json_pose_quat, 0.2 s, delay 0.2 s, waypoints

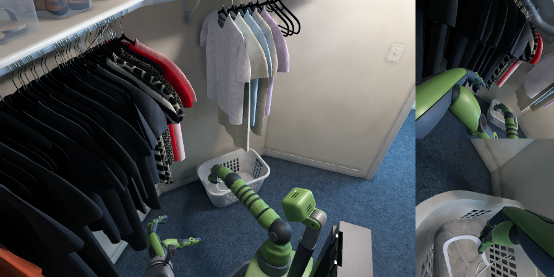R 612 -765 251, -32 -38 -87, 93 3 -36, 0, tips 13 35 146, 22 48 144, 6 49 144. L 361 164 1191, -17 -83 -53, -98 19 2, 118, tips 15 27 141, 23 -110 144, 6 -110 144. Camera 77 513 1948, 32 -68 -66, -92 -38 -5
{"right": {"position": [0.612, -0.765, 0.251], "rotation": [0.008, 0.646, 0.719, -0.257], "gripper": 0.000, "thumb": [0.013, 0.035, 0.146], "index": [0.022, 0.048, 0.144], "middle": [0.006, 0.049, 0.144]}, "left": {"position": [0.361, 0.164, 1.191], "rotation": [0.378, 0.561, -0.671, 0.303], "gripper": 0.118, "thumb": [0.015, 0.027, 0.141], "index": [0.023, -0.110, 0.144], "middle": [0.006, -0.110, 0.144]}}

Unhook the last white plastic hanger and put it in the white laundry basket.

{"right": {"position": [0.583, -0.779, 0.193], "rotation": [-0.002, 0.631, 0.702, -0.331], "thumb": [0.020, 0.057, 0.143], "index": [0.020, 0.034, 0.137], "middle": [0.006, 0.042, 0.140]}}
